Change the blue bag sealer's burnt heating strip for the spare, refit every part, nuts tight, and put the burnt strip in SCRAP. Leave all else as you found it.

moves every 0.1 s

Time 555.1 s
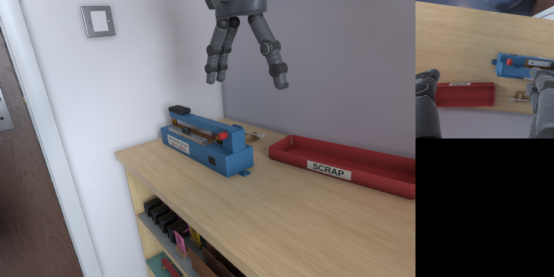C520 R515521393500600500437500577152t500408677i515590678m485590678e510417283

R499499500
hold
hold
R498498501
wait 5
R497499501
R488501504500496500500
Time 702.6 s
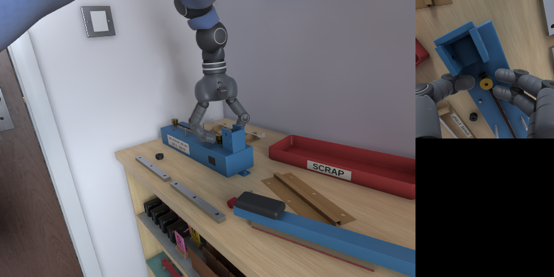C520 R500566426500600500401500486028t500473659i515524660m485524660e524445324

Rt500503500i500495500m500495500
Rt500504500i500495500m500494500
Rt500504500i500495500m500494500
Rt500504500i500495500m500495500
Rt500504500i500495500m500494500
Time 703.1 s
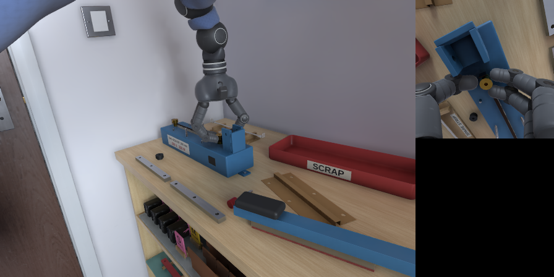C520 R500566426500600500401500486015t500478659i515517660m485516661e524445324

Rt500504500i500495500m500494500
Rt500504500i500495500m500500499
Rt500505500i500495500
Rt500500499i500499499m500498499
Rt500501498i500498498m500495498
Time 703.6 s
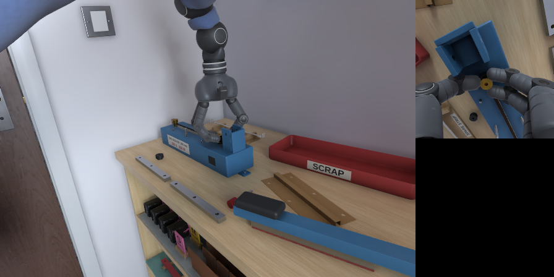C520 R500566426500600500401500486009t500482659i515513661m485514660e524445324

Rt500501498m500494499
Rt500502498
Rt500503499
Rt500503498i500498498m500495498
hold
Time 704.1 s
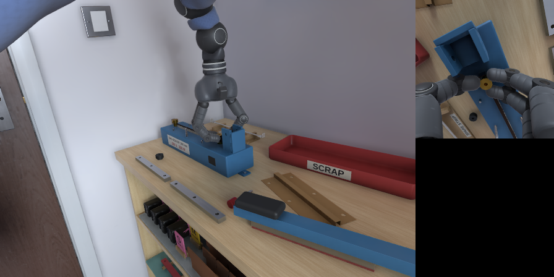C520 R500566426500600500401500486008t500482658i515512660m485513661e524445324

Ri500497499
R499498500500495500500i500498499
R499498500500486500500
R499497500500486500500
R500495500500493500500
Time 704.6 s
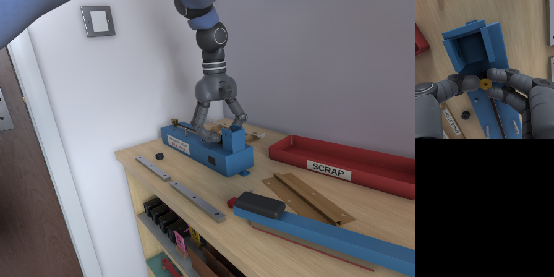C520 R500566426499600500404499471008t500482658i515512660m485512660e524445324

R500492500
R499488500
R499489500i500497499
R499494500t500503499i500497499m500495498
Rt500503500i500498500m500496498
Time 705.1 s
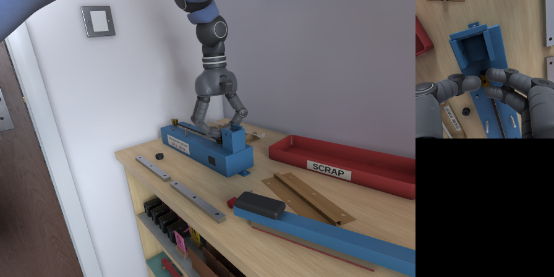C520 R500563425499600500404499470005t500482658i515511659m485510660e523443323

hold
hold
R498496501
R498492501e496495500
R498480497
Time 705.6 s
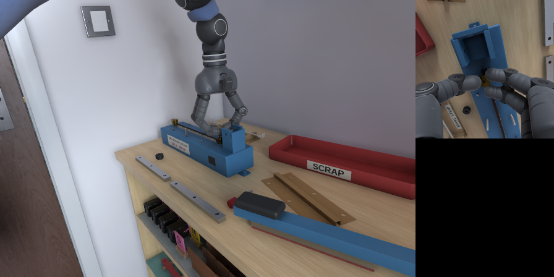C520 R500561426499600500405499470005t500483658i515510659m485510660e522441323

R499466490t500505498i500498499m500495497
R501465477t500503499i500499500m500496498
R501475463
R502487454499499500500t500503498e504493456
R503495450t500504498i500498500m500495498e505497454
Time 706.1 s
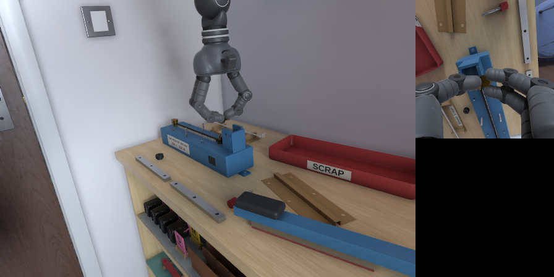C520 R502548408500600500405500470004t500483659i515510660m485510660e522434305

R502505452e509506456
R502516455e511513460
R502530465499499500500t500505497e513518472
R501540477e515523487
R500546488e516526500
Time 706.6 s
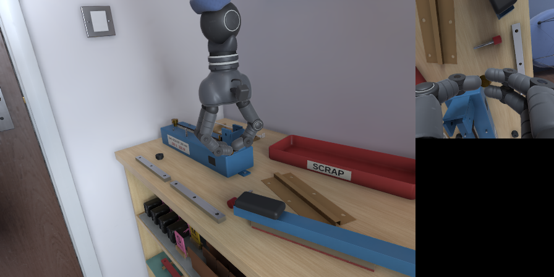C520 R505563389500600500405500469004t500483659i515510660m485510661e528441288

R499547495e516527507
R498541498e513524508
R498533499e511521507
R498523500e508516504
R499513500e505510502
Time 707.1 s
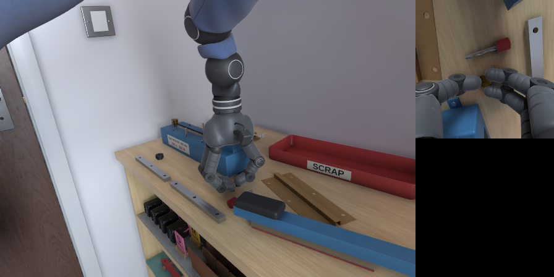C520 R504582388500600499405499469004t500483659i515509660m485510660e534452293

R499505500t500502499i500499500m500498499
Rt500499500i500501500m500500501
Rt500498500i500502500m500502500
Rt500497500i500504500m500504500
Rt500496500i500506501m500506501
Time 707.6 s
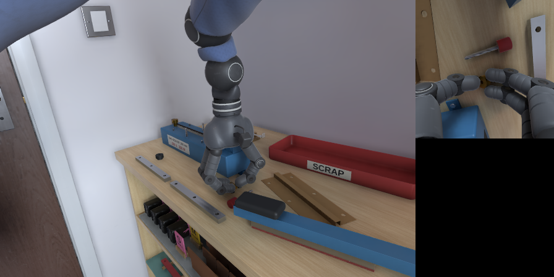C520 R504583388500600500405500469008t500481659i515511659m485512660e535453293

Rt500491501i500512501m500513501
Rt500494500m500510500
Rt500499500m500506500
Ri500502500
hold
hold
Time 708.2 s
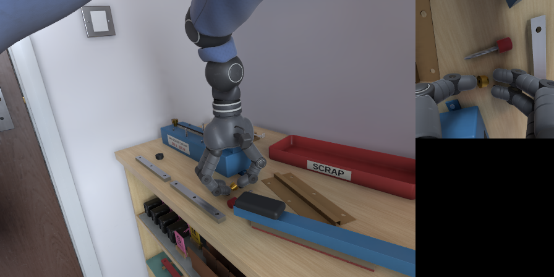C520 R504583388500600500405500469023t500477659i515522660m485522660e535453293

hold
R499494500
R499486500
R499470501
R498456502e489478488
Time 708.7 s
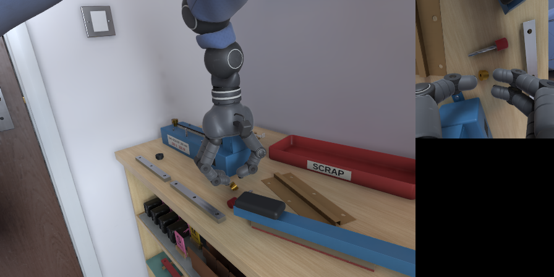C520 R505574388500600500405500469022t500477659i515522660m485522660e533450291

R496449504e486474490
R495448509e485474496
R491453520e486476510
R486461531e486479524
R482473540500499500500e488485536
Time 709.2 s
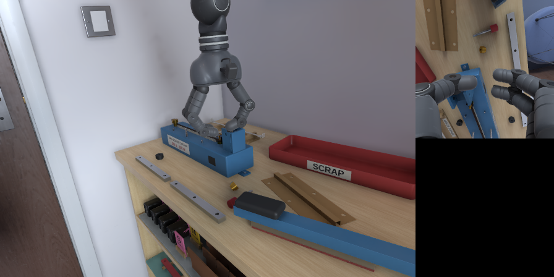C520 R500550398500600500405500469022t500477659i515522660m485522660e524436293

R480485546e490491543
R478493548500499500500e490496548
R478498548500499500500e490499549
R478500549e490501549
R478502549501499500500e489504549
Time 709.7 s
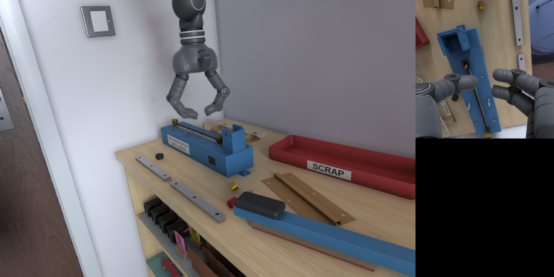C520 R487548424500600499406499467022t500477659i515522660m485522660e517432320

R478505548501498500500e488506548
R478506548e486507547
R477506548
R478507548501499499500
R479508548
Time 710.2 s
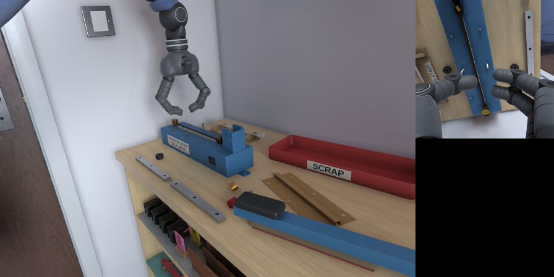C520 R475552451500600499406500465022t500477659i515522660m485522660e506435346

R478510547501499500500e480512545
R479510546501499500500
R480511544
R484514534501499500500
R489515523
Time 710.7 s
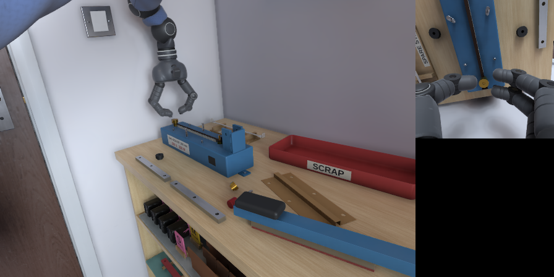C520 R464559472499600499407499463022t500477659i515522660m485522660e494442369

R495509511
hold
hold
hold
R499507500
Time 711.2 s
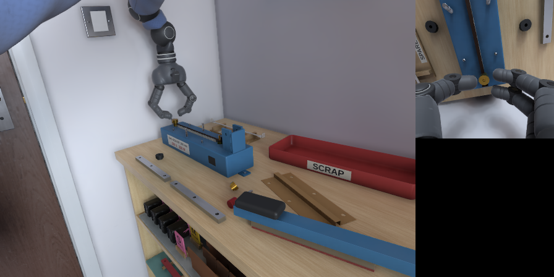C520 R463561474499600500407499463022t500477659i515522660m485522660e493444371

R499515500
R499514500
R499508500t500505500i500496500m500495500
Rt500506500i500495500
Ri500495500m500495500
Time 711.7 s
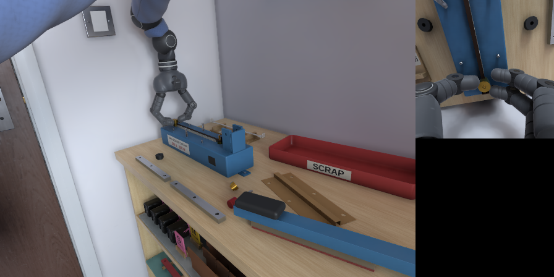C520 R463566474499600500407499463015t500481659i515518660m485518661e495447373

Rt500499500i500495500m500495500
Ri500495500m500499499
Ri500495500m500500499
Ri500495500
Ri500495500
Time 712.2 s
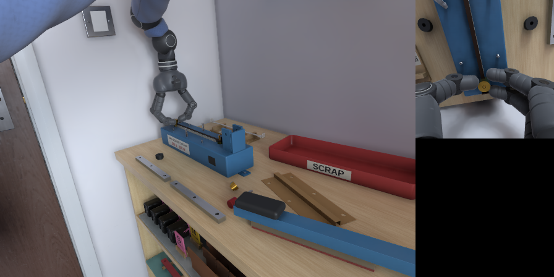C520 R463566474499600500407499463013t500479659i515511660m485518660e495447373

Ri500495500
Rt500507496i500496497m500494497
Rt500514492i500493494m500489494
Rt500518490i500490492m500485492
R499499500500497499500i500492495e497498502
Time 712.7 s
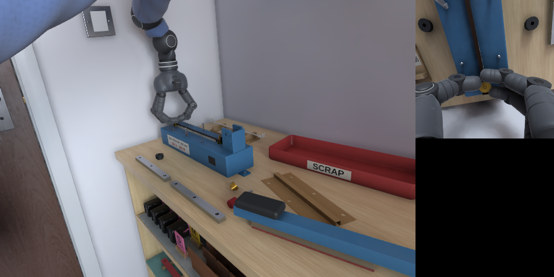C520 R464566474499600500407499462002t500484657i515501654m485517660e495448373

R499499500500482499500t500515492i500494498m500484492e492492502
R499499501500467500500t500515492m500482492
R499498501500460500500i500496499
R499499502500458500500e485486502
R499499502500457500500
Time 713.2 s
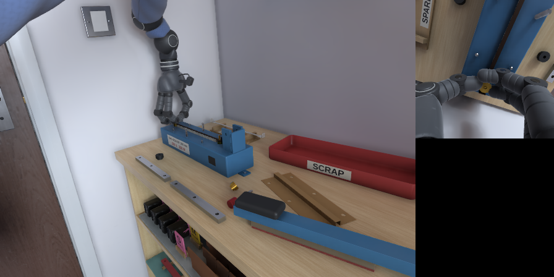C520 R465566475499600499448499414000t500485657i515498654m485517660e489441373

R499499502501460500500
R498499501501475500500
hold
hold
R498499499
Rt500511494i500498499m500486493
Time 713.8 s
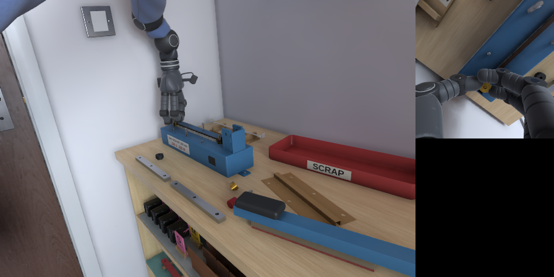C520 R465566476499600500476500403000t500485658i515498654m485517660e485437373

Rt500504498i500499500m500495498
Rt500499500i500501500m500501500
Rt500498500i500502500m500502500
Rt500497500i500504500m500503500
Rt500497499i500505500m500504499
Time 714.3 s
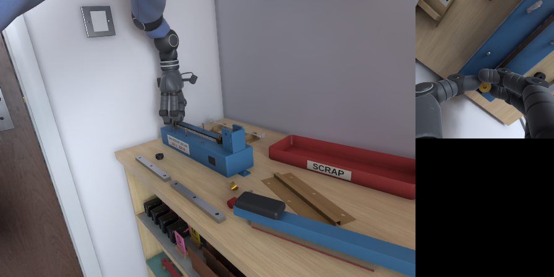C520 R465566475499600500476500403005t500482658i515500655m485519661e485437373

Rt500488500i500521503m500511499
Rt500479501i500528504m500516502
Rt500485502i500525504m500511500
Rt500494502i500516503m500504500
R499499500500503499500t500501501m500500499
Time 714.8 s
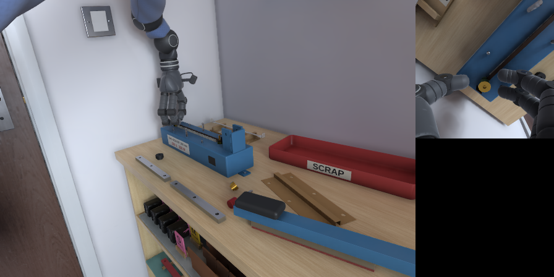C520 R465566475499600500475500403045t500464660i515530660m485533661e485437373

R497498500500519499500t500502500
R495497500500537500500t500501498
R500497500500545500500t500501499e514517502
R506498501499542500500
R510498502499526500500
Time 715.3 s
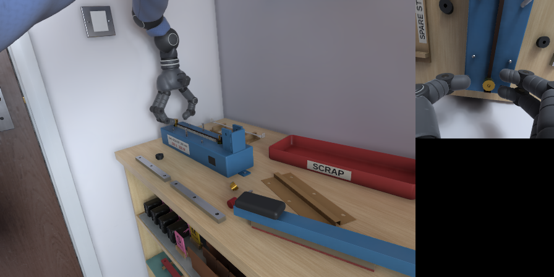C520 R466565476500600500421499439044t500466659i515532660m485533660e491443373

R512499502500509500500
R508498502
hold
Rm500495499
Rm500494498
R501499499m500493498
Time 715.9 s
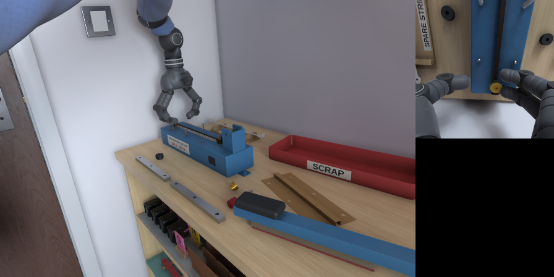C520 R468565477499600500419499441046t500466659i515532660m485537661e492445373

R505499496
R509499494m500492498
R512499497m500490497
R513499501
R514500506m500486496
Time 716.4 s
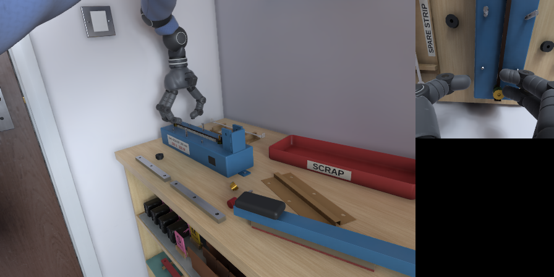C520 R472565475499600500419499441048t500466659i515532660m485542662e494445371

R513500505m500483496
R505500487m500479495e507497490
R492501471m500490498e512492480
R471497494m500503501
R458497527m500507503
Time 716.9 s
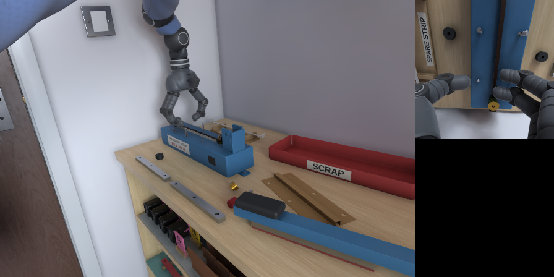C520 R471565470499600501419500441040t500466659i515532660m485525658e496443367

R477501528m500507502
R508501509m500504501
R521498494
R515497491
R513498495
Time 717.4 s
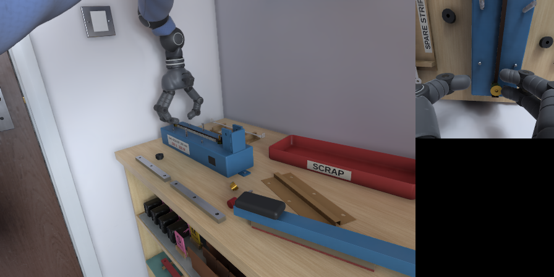C520 R470565475499600500419499441047t500466659i515532660m485539661e493444372

R513499501m500492498
R513500506m500490498
R513500504m500485497
R506500486m500481496e507497489
R494500472m500482496e512493480
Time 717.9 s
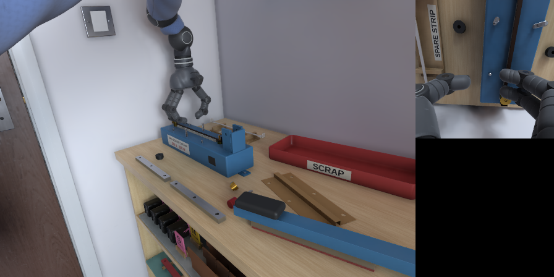C520 R476565473499600500420499440043t500466659i515532660m485532660e496444369

R471498495m500497499e496498503
R458498527m500504501e475506533
R477500528m500506502
R508500508
R520498494
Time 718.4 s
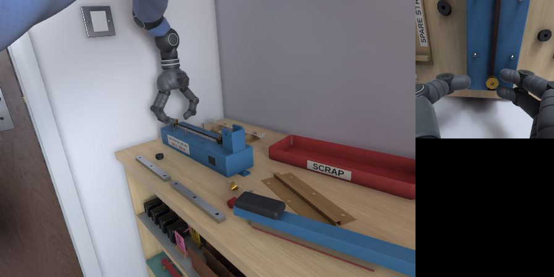C520 R467565477500600499419500441044t500466659i515532660m485532660e491444373

R515498491
R513499495m500495499
R513500501m500492498
R513500506m500490498
R513500504m500486497
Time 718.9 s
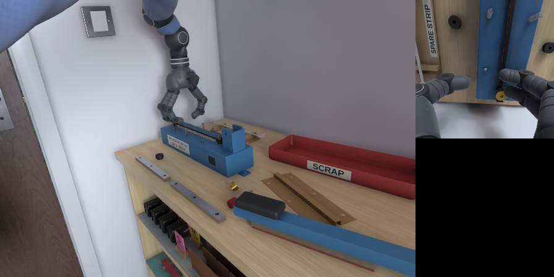C520 R474565475499600500420499440050t500466659i515532660m485545662e494444371

R506500486m500481496
R494500473m500482496
R472498495m500496499
R457497527m500504501e473504532
R477500528m500506502
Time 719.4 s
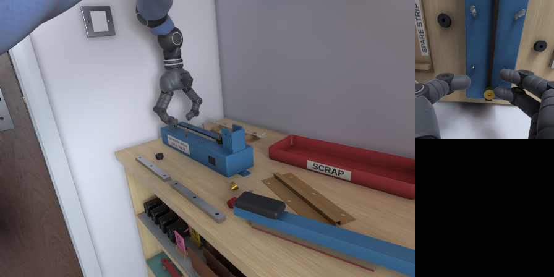C520 R466565475499600500419500441041t500466659i515532660m485528659e492444372

R509500508
R521498493
R515498491
R512499495
R513500501m500492498
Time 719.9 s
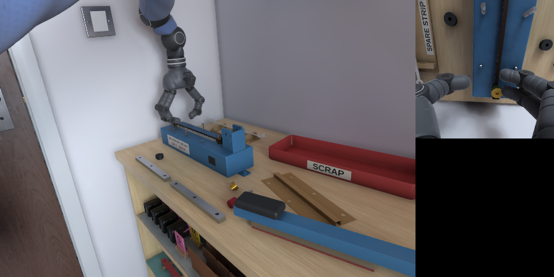C520 R471565475499600500419499441047t500466659i515532660m485540662e493444371

R514500506m500490498
R513500504m500486497
R506501486m500481496
R494500472m500482495
R471498495m500496499e495497504
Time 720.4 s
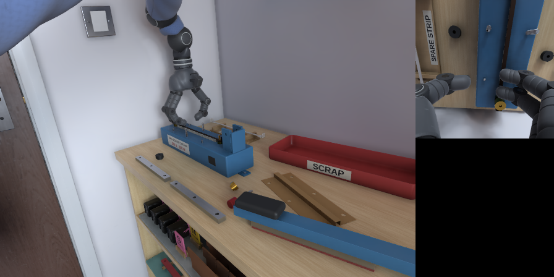C520 R475565470499600500419500441041t500466659i515532660m485528658e498444366

R457497527m500504501e473503533
R477500528m500506502
R508501509
R517498497
Rm500501500
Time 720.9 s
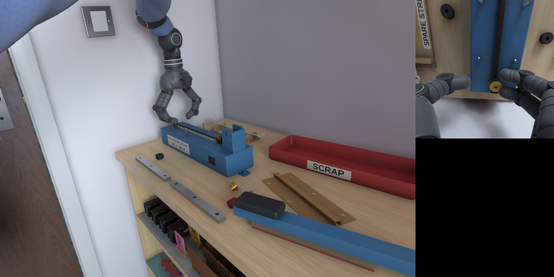C520 R468565477499600500419499441045t500466659i515532660m485536661e492444373

R502499499m500496499
Rm500495499
R501499499m500494499
R505499496m500493499
R509499494m500492498
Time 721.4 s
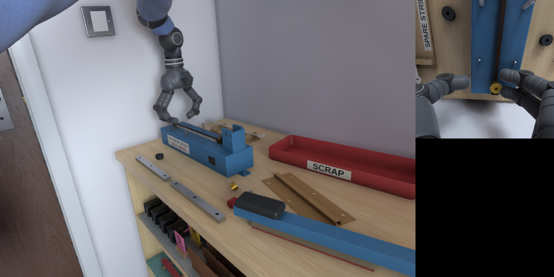C520 R469565476499600500419499441046t500466659i515532660m485537661e492444372

R512499496m500491498
R514500500m500489497
R515500505m500486497
R513500505m500483496
R505500487m500480495
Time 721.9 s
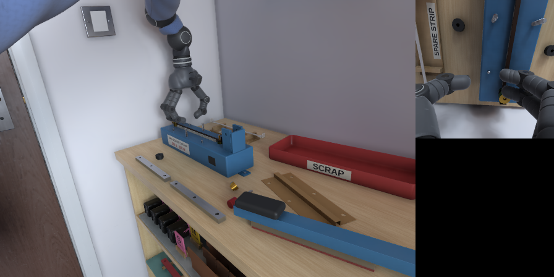C520 R476565475499600500420499440044t500466659i515532660m485534660e494445371

R492500472m500489497
R472497494m500503501e495497503
R458497527m500508503e473503532
R477500528
R508501508
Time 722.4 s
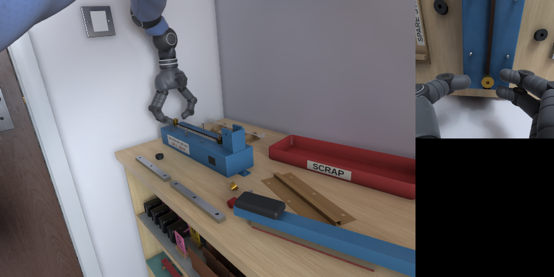C520 R464565477500600499419500441043t500466659i515532660m485531660e490444374

R521498494m500502500
R515498491
R512499495
R513499501m500492498
R514499506m500489498
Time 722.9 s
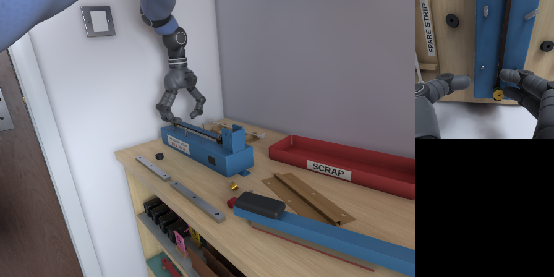C520 R472565475499600500419499441049t500466659i515532660m485543662e494444371

R513500504m500485497
R506500486m500481496
R494500472m500482495
R472498495m500496499e495498503
R457498527m500504501e472504533
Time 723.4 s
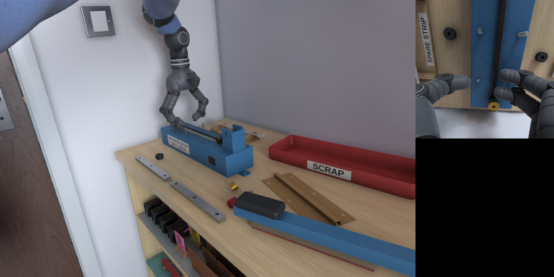C520 R471565470499600501419500441040t500466659i515532660m485526658e496443367

R476500528m500506502
R509500509m500505502
R521498494
R515498490
R513499495m500495499
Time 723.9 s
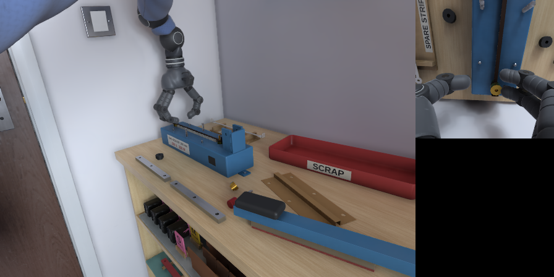C520 R470565475499600500419499441047t500466659i515532660m485539662e493444372

R513500501m500492498
R513500505m500489497
R513500504m500485497
R507501486m500481496
R494500472m500482496
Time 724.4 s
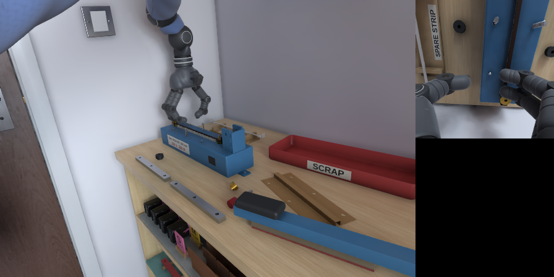C520 R476565473499600500420499440043t500466659i515532660m485532660e496444368

R471498495m500496499e495497504
R458497528m500504501
R477500528m500506502
R509501508
R521498493
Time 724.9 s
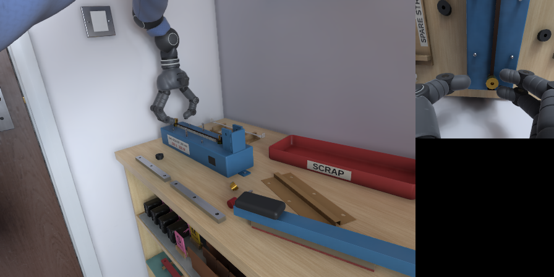C520 R467565477500600499419500441044t500466659i515532660m485532660e491444373

R514498491
R512499495
R513499501m500493498
R514500506m500491498
R513500504m500487497
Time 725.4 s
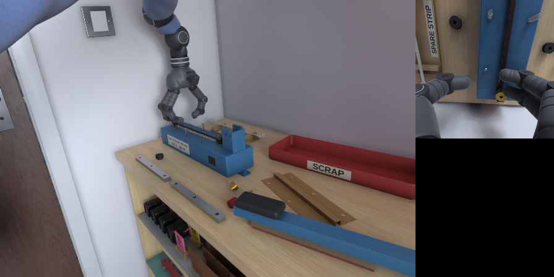C520 R474565475499600500420499440049t500466659i515532660m485543662e494444371

R505499486m500483496
R492499471m500488497e512493480
R471498494m500499500e494497504
R458498527m500504502e474506533
R478500528m500506502
